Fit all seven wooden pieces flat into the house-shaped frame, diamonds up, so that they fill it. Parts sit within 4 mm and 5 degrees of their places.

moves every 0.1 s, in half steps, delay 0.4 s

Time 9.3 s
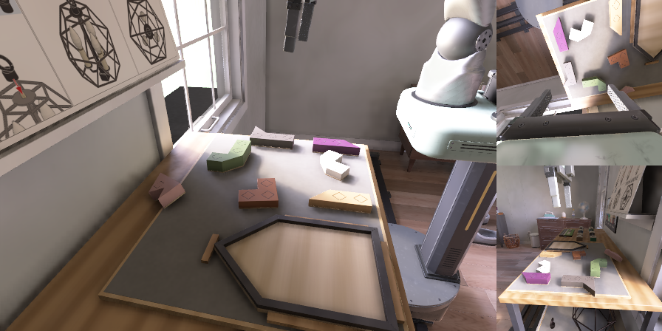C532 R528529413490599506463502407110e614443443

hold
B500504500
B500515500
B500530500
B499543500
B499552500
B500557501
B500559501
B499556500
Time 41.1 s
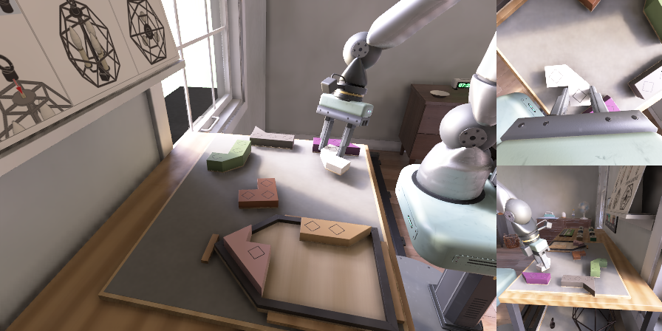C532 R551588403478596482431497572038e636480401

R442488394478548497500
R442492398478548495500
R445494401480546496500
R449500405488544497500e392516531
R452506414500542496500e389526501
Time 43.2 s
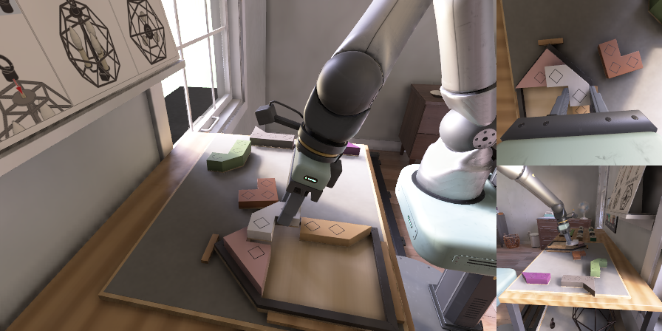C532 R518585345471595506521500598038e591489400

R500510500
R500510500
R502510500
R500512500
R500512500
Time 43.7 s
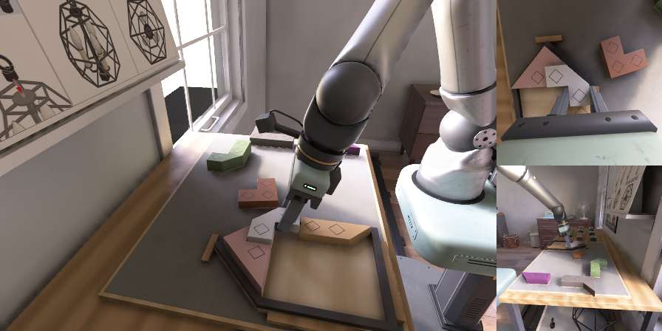C532 R518588345471595507522500598038e589490400

R500510500
R500508502
hold
hold
R500500500
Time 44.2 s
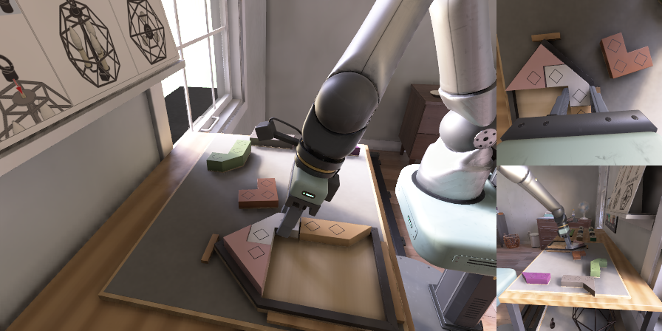C532 R518591345471595507522500598038e588491399

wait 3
R500500500500500500510
R500500500500500500508
hold
hold
R500494500
R504474502
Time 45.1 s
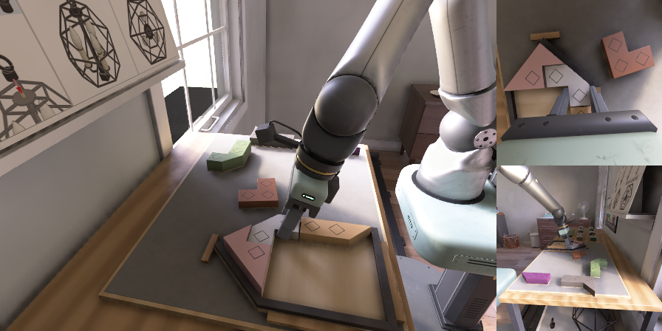C532 R518591345471595507522500598049e588491399

R506456515496498502500
R508454551484498502500
R508462590476498501511
R507472614480498502500
R506480622490498503500
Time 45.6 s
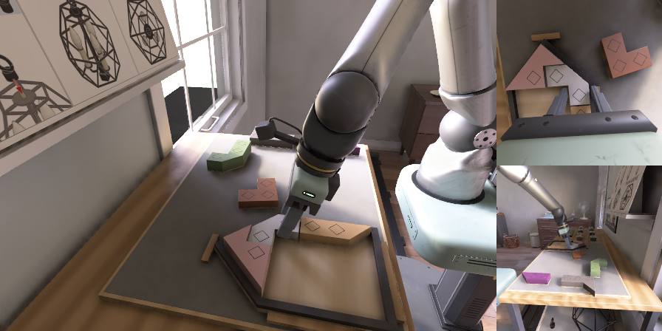C532 R518589345471595507522500598046e589490400

R503486625498500504500
R503492625504502502500
R503496625510502501500
R503498625512502499500
R501500627512502499500
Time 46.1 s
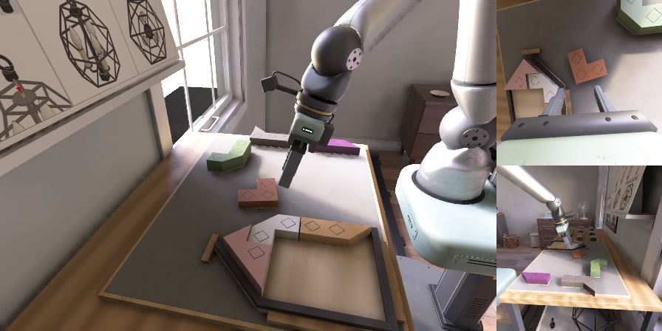C532 R520580369469595492520515597057e611482408

R499504627512502499500
R500508623512504499500
R499512613512504499500
R496518584
R494520552504500500500
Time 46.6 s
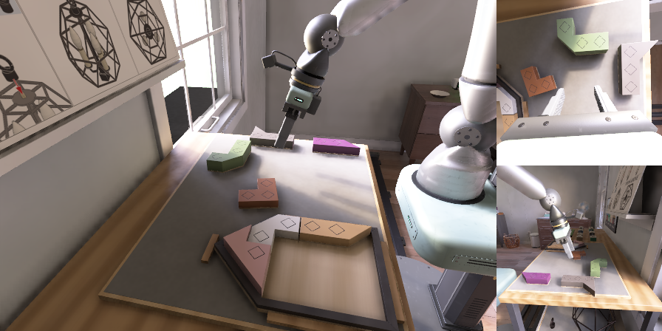C532 R521578404467594499521508597057e620481408

R495512524
R499502506
hold
hold
R494522499500502498500
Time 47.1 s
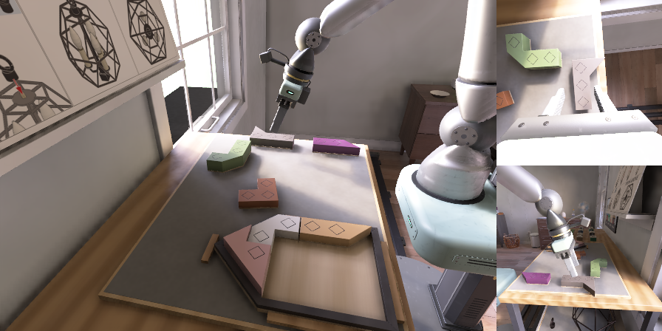C532 R520582430468594507523501597057e616481413

R488542501
R486544502
R490532501e475508525
R494520501
hold
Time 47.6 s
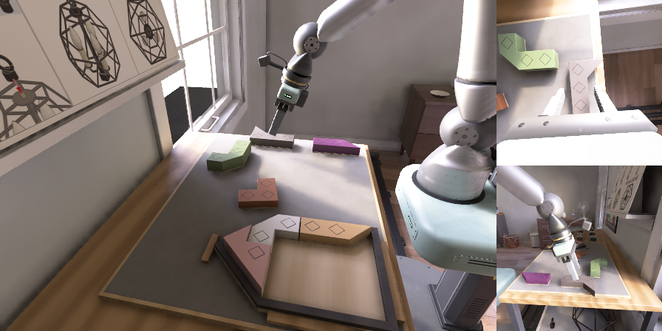C532 R519586431468595508524500597057e615482415

hold
R500498500500500500474
hold
hold
hold
hold
